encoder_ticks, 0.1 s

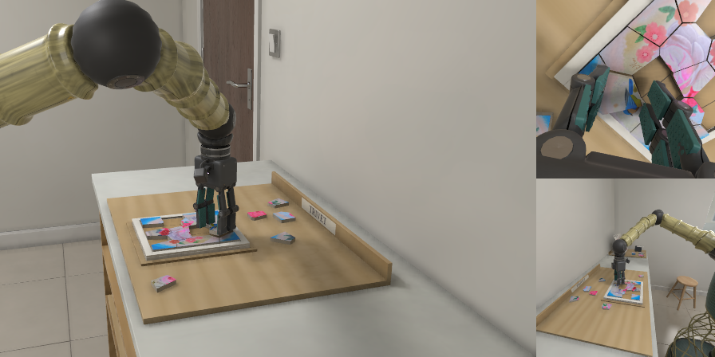R joints 119 35 53 109 -72 -66 -150, 706 -122 861, 0 0 -100, -52 85 0, 49. Torso joints 532. Camera 365 -1326 1342, 34 89 -29, 94 -35 2
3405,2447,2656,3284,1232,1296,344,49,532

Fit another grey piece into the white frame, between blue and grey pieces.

3402,2443,2655,3276,1242,1290,342,44,532
